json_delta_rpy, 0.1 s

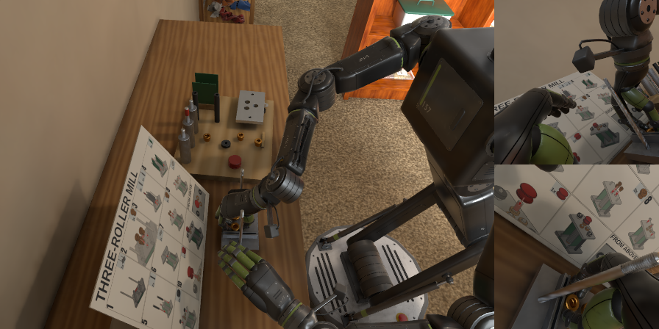R 576 58 33, -3 -10 -99, 96 -27 0, 21, tips 15 28 124, 24 63 124, 6 65 125, -10 43 56, -22 42 51. L 581 207 107, 44 -67 -60, -42 43 -80, 96, tips 15 12 123, 21 -106 124, 4 -106 125, -13 -107 122, -28 -104 102. Base. Camera 668 555 839, -14 -65 -74, -99 16 5

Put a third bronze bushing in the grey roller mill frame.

{"right": {"grip": 0.26, "index": {"index_x": 0.8, "index_y": 1.8, "index_z": 0.5}, "middle": {"middle_x": 0.0, "middle_y": -1.4, "middle_z": 0.1}}}
